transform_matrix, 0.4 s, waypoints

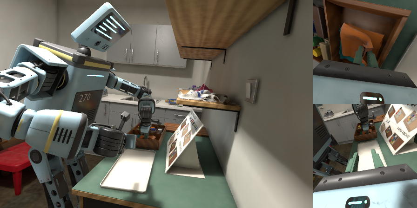R 397 -223 1008, -8 95 -30, 100 9 1, 38. L 380 234 849, -1 36 -93, 0 -93 -36, 15. Base. Camera 613 -847 1259, -17 97 -15, 98 18 9
right matrix: -0.036 0.996 -0.081 0.397 0.302 0.088 0.949 -0.223 0.953 0.009 -0.304 1.008; gripper: 0.038
left matrix: 1.000 0.000 -0.006 0.380 0.003 -0.932 0.361 0.234 -0.005 -0.361 -0.932 0.849; gripper: 0.015
base: 0.000 0.000 0.000

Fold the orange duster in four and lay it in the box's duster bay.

left matrix: 1.000 0.000 -0.006 0.380 0.002 -0.933 0.361 0.234 -0.005 -0.361 -0.933 0.849; gripper: 0.007
